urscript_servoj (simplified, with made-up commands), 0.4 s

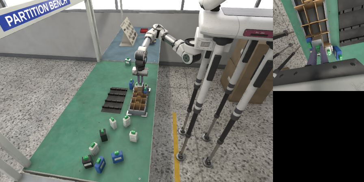R joints 39 105 -90 128 -78 81 -9, 579 166 152, 0 0 -100, 99 13 0, 12. Torso joints 651. Base. Camera 320 1067 852, 24 -73 -64, -96 -29 -2
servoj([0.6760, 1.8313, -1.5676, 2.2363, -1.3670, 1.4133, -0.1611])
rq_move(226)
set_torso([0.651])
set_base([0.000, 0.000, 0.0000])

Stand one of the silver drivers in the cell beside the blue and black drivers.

servoj([0.6543, 1.7882, -1.6642, 2.2433, -1.4619, 1.3636, -0.1388])
rq_move(254)
set_base([0.000, 0.000, -0.0001])
